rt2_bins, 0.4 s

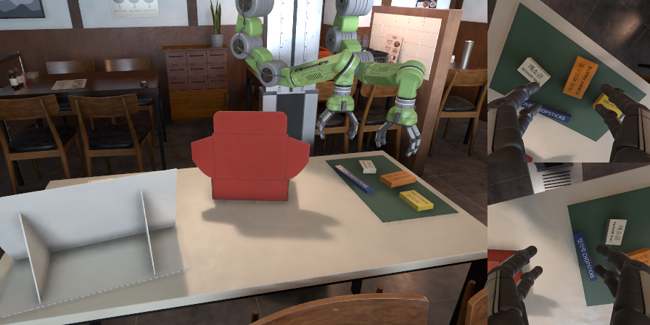R 380 66 154, 0 -2 -100, 10 99 -2, 91, tips 19 -56 147, 18 50 147, -18 50 147, -18 -53 147. L 466 256 128, -1 0 -100, 81 59 -1, 93, tips 18 57 147, 18 -53 147, -18 -53 147, -18 53 147. Base. Camera 1530 -404 622, -89 10 -44, 11 99 -1

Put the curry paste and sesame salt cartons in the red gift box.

0 126 161 101 129 129 118 109 128 137 128 128 126 128 128 126 128 128 133 128 143 140 91 128 128 66 117 128 120 129 128 144 127 128 144 127 128 110 127 128 128 128
